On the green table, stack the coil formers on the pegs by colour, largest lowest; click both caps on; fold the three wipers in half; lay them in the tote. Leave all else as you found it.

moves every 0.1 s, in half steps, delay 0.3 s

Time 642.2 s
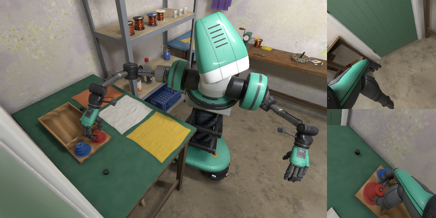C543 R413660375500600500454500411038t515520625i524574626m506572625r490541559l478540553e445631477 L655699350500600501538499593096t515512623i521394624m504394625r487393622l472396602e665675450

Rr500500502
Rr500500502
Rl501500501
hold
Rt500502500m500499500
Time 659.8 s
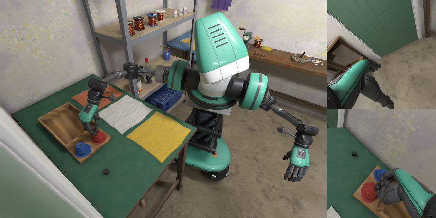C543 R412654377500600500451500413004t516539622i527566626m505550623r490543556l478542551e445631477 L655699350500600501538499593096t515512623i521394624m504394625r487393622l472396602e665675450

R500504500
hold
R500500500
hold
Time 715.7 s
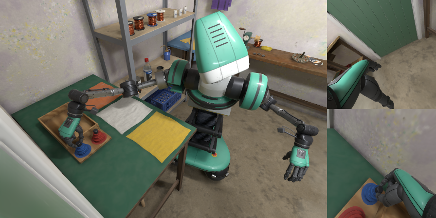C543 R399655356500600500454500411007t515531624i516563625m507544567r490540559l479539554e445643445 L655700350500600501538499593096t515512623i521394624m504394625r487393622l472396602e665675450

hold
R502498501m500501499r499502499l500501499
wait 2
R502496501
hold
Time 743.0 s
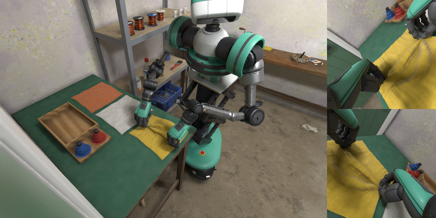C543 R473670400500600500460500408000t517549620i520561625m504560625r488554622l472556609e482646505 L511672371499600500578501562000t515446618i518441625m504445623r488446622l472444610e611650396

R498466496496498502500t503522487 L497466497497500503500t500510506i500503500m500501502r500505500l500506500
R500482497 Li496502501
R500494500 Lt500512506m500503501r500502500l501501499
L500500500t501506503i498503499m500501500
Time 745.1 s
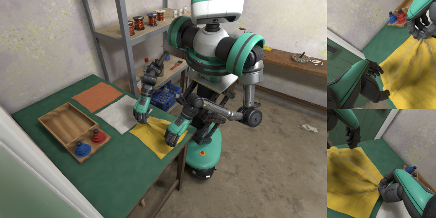C543 R473662399499600498460498408000t517549620i520561626m505559625r488554622l472556609e480644503 L510663371499600499577502563051t515486624i521421625m504420625r487420622l473418609e607650394

L497524503
L499522502
L502518501
L501510498
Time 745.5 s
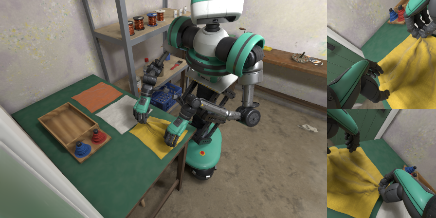C543 R473662399499600498460498408000t517549620i520561626m505559625r488554622l472556609e480644503 L509667372500600500575500566051t515486624i521421625m504420625r487420622l473418609e606651395

hold
L500500500
hold
hold
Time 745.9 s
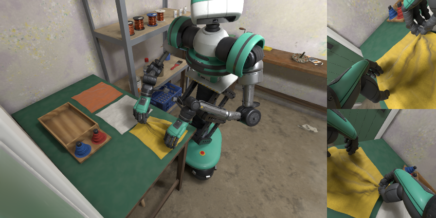C543 R473662399499600498460498408000t517549620i520561626m505559625r488554622l472556609e480644503 L509670372500600500575500566051t515486624i521421625m504420625r487420622l473418609e607651396

hold
L500500500
L500502500
L500504500
L500506500
L500506500
L500506500
L500506500
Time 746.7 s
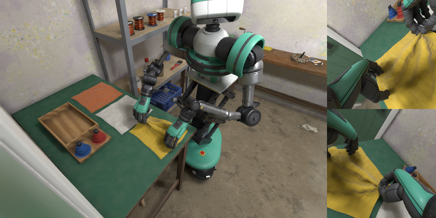C543 R473662399499600498460498408000t517549620i520561626m505559625r488554622l472556609e480644503 L509670372500600500575500566051t515486624i521421625m504420625r487420622l473418609e607651397

L502506501
L502506501
hold
L500506500
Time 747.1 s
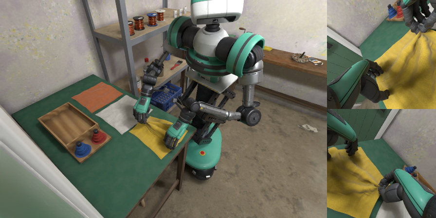C543 R473662399499600498460498408000t517549620i520561626m505559625r488554622l472556609e480644503 L509672372500600500575500566051t515486624i521421625m504421625r487420622l473418609e607651397

Lt501499501
Lm501501501
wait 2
Lr500503500l500503500
Lt500492499i500504500m500502499r500506500l500506500
L502506501t501485498i500507500m500504499
L502504501t501481497i500509499m500505499l500504500
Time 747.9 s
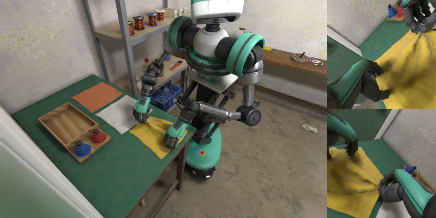C543 R473662399499600498460498408000t517549620i520561626m505559625r488554622l472556609e480644503 L509671372500600500575500567050t515486625i521421625m504421626r487420622l473418609e607651397

Lt501482497i500509499m500506500r500503500l500503500
Lt499506501i500501500m500501501r500502500l500501500
Lt499509502i500502500m500502500l500501500
L502504501t500503501m499500500r500504500l500504500
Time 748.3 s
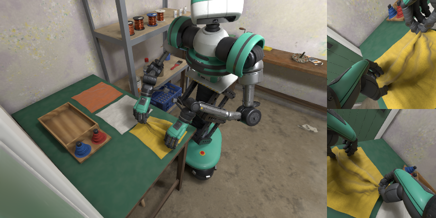C543 R473662399499600498460498408000t517549620i520561626m505559625r488554622l472556609e480644503 L509672372500600500575500567031t516471623i521426625m504425625r487426622l472424609e608651397

Lt501492499i500504500m500502500
Lt501488497i500506499m500502499
Lt501486497i500508499m500503499
Lt501489497i500509498m500504499r500501500l500501500
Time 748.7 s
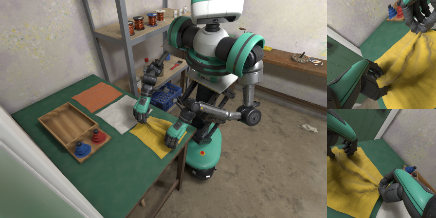C543 R473662399499600498460498408000t517549620i520561626m505559625r488554622l472556609e480644503 L509672372500600500575500567034t515475624i521427625m504427625r488430622l472428609e608651397

Ll500502500
Lt500496499i500507499m500503500r500503500l500503500
L502504501t500497500i500505500m500503500
Li500505499l500502500
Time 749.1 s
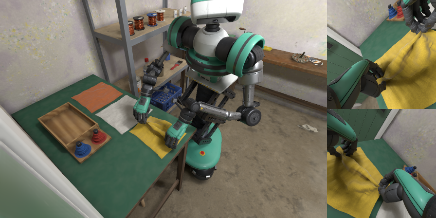C543 R473662399499600498460498408000t517549620i520561626m505559625r488554622l472556609e480644503 L509672372500600500575500567014t516460620i521432624m504431624r488432622l472430609e608651397

Lt500499500m500502500r500503500l500503500
Lt499503502i500504500
Lt500501501i500504500m500501500
Lt500497499i499506499m500502500r500502500l500502500
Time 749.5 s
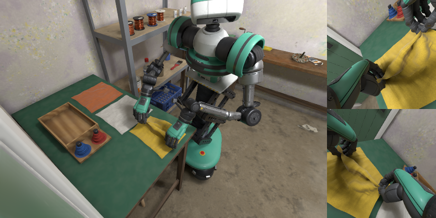C543 R473662399499600498460498408000t517549620i520561626m505559625r488554622l472556609e480644503 L509672372500600499575501567007t517457620i521435624m504434624r488434622l472433609e608651397

Lt500494498i499507499m500503500r500502500
R500500500 Lm500503500l500502500
Lt500496499i500507498r500502500
Li500508498m500502500r500502500l500502500
Lt500497499r500502500
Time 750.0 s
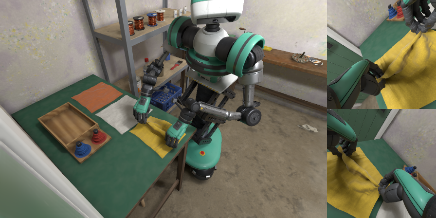C543 R473662399499600498460498408000t517549620i520561626m505559625r488554622l472556609e480644503 L509672372500600499575501567004t516455620i521436625m504436624r488438622l472436609e608651397

Lm500502500
Li500507498r500501500l501501500
Lr500501500l500502500
Lt500497499m500501499
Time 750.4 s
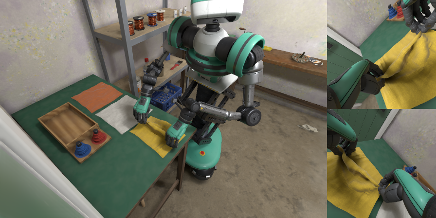C543 R473662399499600498460498408000t517549620i520561626m505559625r488554622l472556609e480644503 L509672372500600499575501567000t516453620i521438624m504439624r488440622l472438609e608651397

Lr500501500l500501500
Lm500501500
hold
Li500508498
Lt500497499m500501500
hold
Lt500496499i499508498r500501500l500501500
Lm500501500
R500498500 L503502503
R500492500501500498500 L503496503t501495498i500509497m500502499r500501500l500501500
R500486497 L502486501501502498500
R497478495500500500500 L498472499
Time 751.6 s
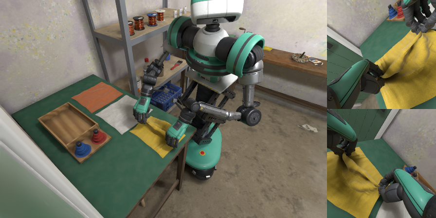C543 R473662399499600498460498408000t517549620i520561626m505559625r488554622l472556609e480644503 L509672372500600499575501567000t516452620i521439625m504441624r488443622l472441609e608651397

R495474493499500502500 L498464499
R495472493496500502500 L498462499
R495472493493500502500 L497462497
R494474495493502502500 L495462493497500503500
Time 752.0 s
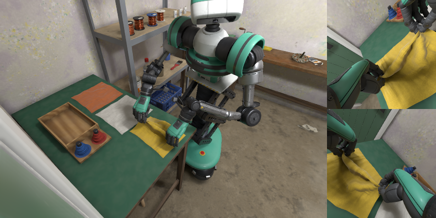C543 R472660399500600499460499408000t517549620i520561626m505559625r488554622l472556609e480644501 L509669372500600500575500566000t516452620i521439625m504442624r488444622l472442609e607651396

R494474495495500503500 L495462491496500505500
R495472493495500503500 L495464491495500506500
R495472493 L495464491495500506500
R494472492496500502500 L494462492495500506500
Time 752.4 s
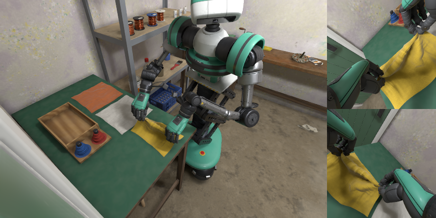C543 R471654397498600495460495408000t517549620i520561626m505559625r488554622l472556609e479643500 L508661372499600500575501566000t516452620i521439625m504442624r488444622l472442609e603650394

R494472492495500503500 L492462491496500505500
R495472493493500502500 L492464491496500505500
R495472493494500501500 L495464491495500506500
R495474493496500502500 L495464491495500506500
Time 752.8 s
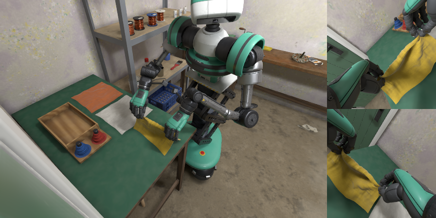C543 R470649396496600492460491409000t517549620i520561626m505559625r488554622l472556609e478642498 L507654369495600496575506566000t516452620i521439625m504442624r488444622l472442609e601650392

R495474493495500503500 L495462491495500506500
R495474493495500503500 L494464492495500506500
R495474493494500501500 L494466492496500505500
R497478495496500502500 L495472493496500505500
